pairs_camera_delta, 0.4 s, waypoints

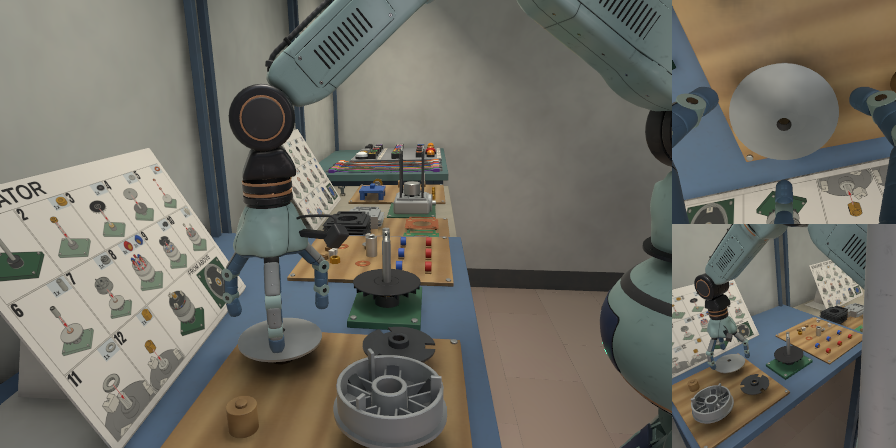R -75 117 618, 4 96 27, -81 19 -55, 118, tips 0 -67 146, 58 33 147, -58 34 147. Base. Camera 342, -4 -96 -27

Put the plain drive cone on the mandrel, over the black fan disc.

position x=+2 y=+29 z=+8 rotation rx=+0.0 ry=+0.0 rz=+0.0 grip=+1 thumb thumb_x=+0 thumb_y=+0 thumb_z=+0 index index_x=+0 index_y=+0 index_z=+0 middle middle_x=-1 middle_y=+0 middle_z=+0
